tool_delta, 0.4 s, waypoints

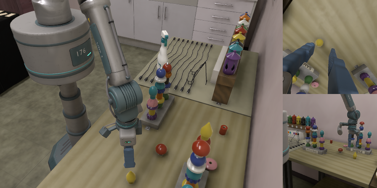R -41 616 454, 1 100 1, -10 -1 100, 45. Base. Camera 731, 0 62 78, 100 0 0

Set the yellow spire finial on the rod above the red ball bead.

R504470528501501496500 B500500500
